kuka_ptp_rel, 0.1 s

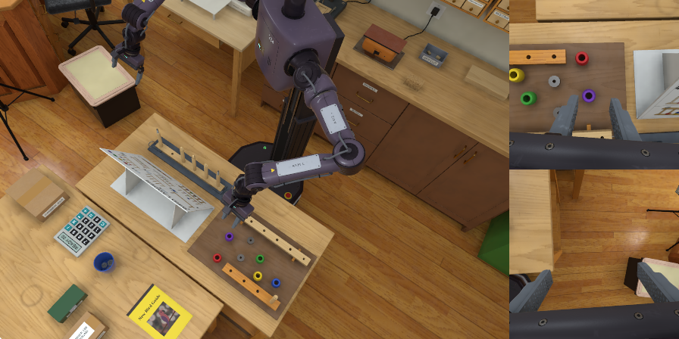R joints 97 45 -108 81 -62 -7 -92, 633 -282 1112, 34 -3 -94, 57 -79 23, 110. L joints 48 89 -67 108 -55 -21 -51, 445 471 1056, 33 16 -93, 43 -90 0, 40. Torso joints 922. Base. Camera 641 887 2326, -25 -40 -88, -92 38 9

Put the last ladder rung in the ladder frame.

L: PTP_REL {A1 -0.65, A2 1.32, A3 -0.11, A4 -2.28, A5 1.06, A6 1.35, A7 0.08}
